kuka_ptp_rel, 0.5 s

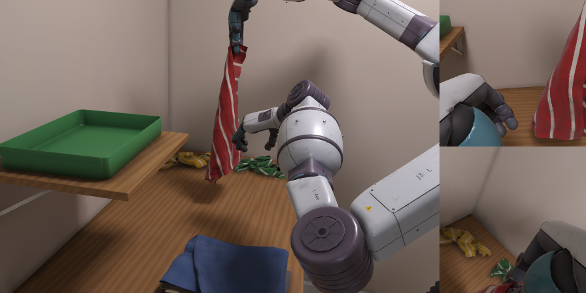R joints 140 46 -109 96 87 -108 116, 709 -309 558, -3 12 -99, 27 -96 -12, 0, tips 21 48 154, 30 63 155, 6 61 154. L joints 68 27 -63 126 25 -85 97, 595 -127 291, 9 -53 -84, -99 -14 -2, 50, tips 22 -23 153, 30 -93 154, 6 -93 154. Torso joints 527. Base. Camera 468 974 669, 20 -92 -33, -97 -23 4

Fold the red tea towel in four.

R: PTP_REL {A1 5.32, A2 -5.03, A3 -9.29, A4 -3.51, A5 10.30, A6 0.08, A7 14.99}
L: PTP_REL {A1 -3.86, A2 -6.21, A3 -2.26, A4 0.27, A5 -14.33, A6 -10.48, A7 14.21}
